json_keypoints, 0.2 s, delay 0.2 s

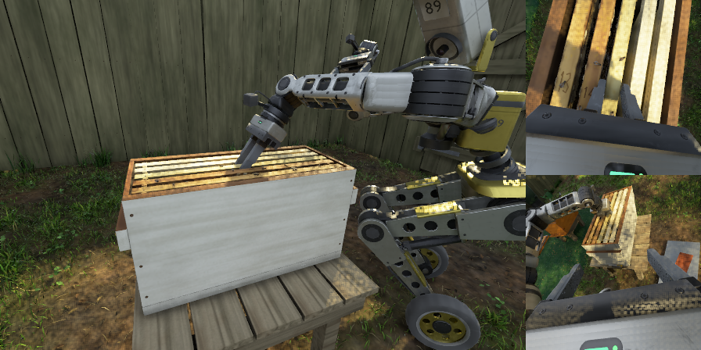R 362 -26 480, 29 82 -49, 90 -41 -16, 110. L 529 459 266, 41 39 -82, 71 -71 2, 27. Camera 278 977 466, 33 -87 -37, -93 -37 4
{"right": {"points": [327.0, -124.8, 538.9, 303.4, 0.5, 490.3, 419.8, -53.3, 469.0]}, "left": {"points": [479.0, 412.5, 364.9, 545.3, 442.8, 266.7, 512.2, 476.0, 265.8]}}

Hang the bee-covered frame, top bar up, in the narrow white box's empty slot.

{"right": {"points": [326.7, -125.1, 539.1, 303.1, 0.3, 490.6, 419.6, -53.5, 469.3]}, "left": {"points": [478.0, 411.0, 409.6, 554.1, 431.3, 311.6, 501.0, 484.4, 310.2]}}
